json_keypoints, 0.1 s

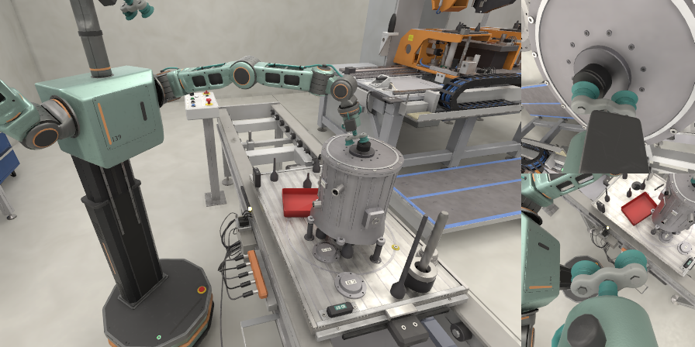R 386 -75 808, -1 66 -75, 99 13 11, 40. L 813 365 418, 35 6 -93, -92 -15 -36, 40. Camera 994 -561 830, -45 73 -51, 86 52 -1
{"right": {"points": [386.9, -154.4, 897.9, 356.6, -78.7, 804.9, 415.7, -70.8, 811.4]}, "left": {"points": [770.3, 357.3, 529.9, 785.2, 360.2, 407.2, 840.5, 369.0, 428.8]}}

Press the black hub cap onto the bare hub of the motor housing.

{"right": {"points": [386.3, -154.9, 898.0, 356.1, -79.2, 805.0, 415.2, -71.3, 811.6]}, "left": {"points": [768.5, 357.1, 533.8, 783.1, 360.0, 411.0, 838.4, 368.8, 432.5]}}
